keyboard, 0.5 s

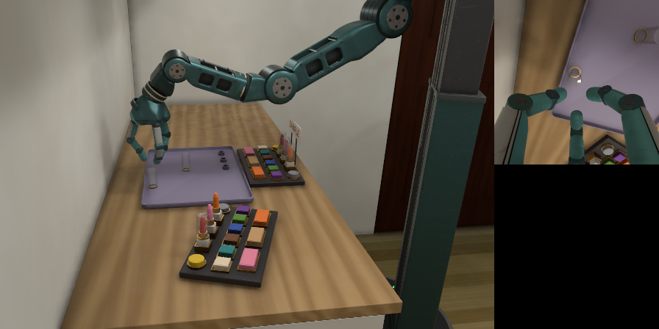R -236 410 1071, 1 100 0, 100 -1 -1, 32, tips 0 -24 153, 21 12 153, -21 12 153. Base. Camera 510, 1 37 93, 100 -2 0

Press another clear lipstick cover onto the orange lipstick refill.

> a10 f17 w10 q1
